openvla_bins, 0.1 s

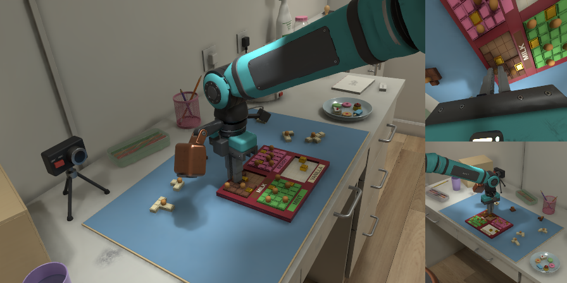R 52 79 832, 9 86 50, 64 33 -69, 10. Camera 527, -9 -86 -50

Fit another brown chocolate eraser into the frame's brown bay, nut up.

128 128 128 128 128 128 45
